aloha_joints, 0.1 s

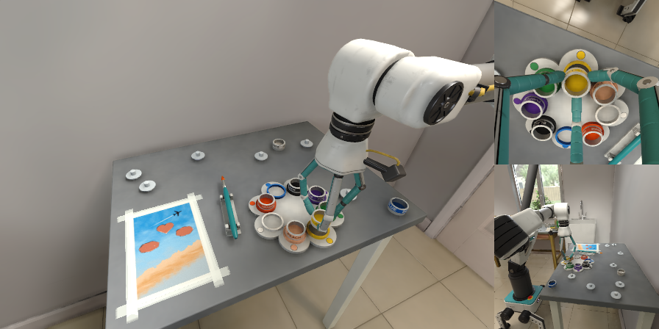R joints 144 45 -82 136 124 -95 13, 479 -96 51, 1 0 -100, 16 99 0, 34, tips 0 -24 198, 20 12 198, -20 11 199. Torso joints 73. Base. Camera 244 174 441, 72 -31 -62, -39 -92 1
[2.511, 0.783, -1.432, 2.373, 2.163, -1.650, 0.230, 0.19, 0.000, -0.024, 0.198, 0.020, 0.012, 0.198, -0.020, 0.011, 0.199, 0.073, 0.000, 0.000, 0.000]

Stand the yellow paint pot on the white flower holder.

[2.498, 0.785, -1.437, 2.386, 2.151, -1.637, 0.236, 0.11, 0.000, -0.013, 0.195, 0.005, 0.003, 0.194, -0.004, 0.002, 0.193, 0.073, 0.000, 0.000, 0.000]
